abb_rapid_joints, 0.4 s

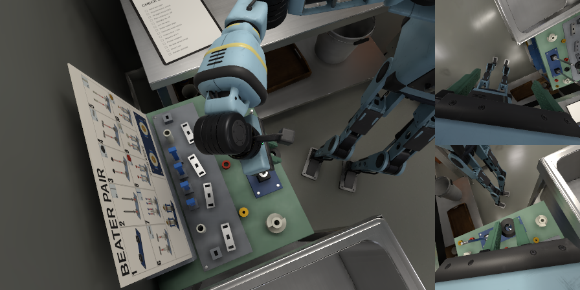R joints 83 70 -73 80 117 -102 -108, 401 -434 1036, -29 50 -81, 87 50 -1, 27. L joints 118 0 -71 85 -74 110 -90, 360 -61 1255, 0 0 -100, 0 -100 0, 110. Torso joints 503. Base. Camera 623 -480 1629, -31 -13 -94, -34 94 -1
T_ROB_R: MoveAbsJ [83.4,70.1,-72.6,79.6,117.5,-102.1,-107.8], vmax, fine, tool0;
T_ROB_R: g_MoveTo 26.9;
T_ROB_L: MoveAbsJ [118.0,0.1,-70.9,84.7,-73.9,110.0,-89.8], vmax, fine, tool0;
T_ROB_L: g_MoveTo 110.0;
Set_torso [502.6];
Set_base [0.0,0.0,0.0];

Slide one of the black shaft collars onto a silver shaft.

T_ROB_R: MoveAbsJ [82.1,71.4,-72.6,82.4,118.0,-100.9,-107.8], vmax, fine, tool0;
T_ROB_R: g_MoveTo 0.0;
Set_base [0.2,0.1,0.0];
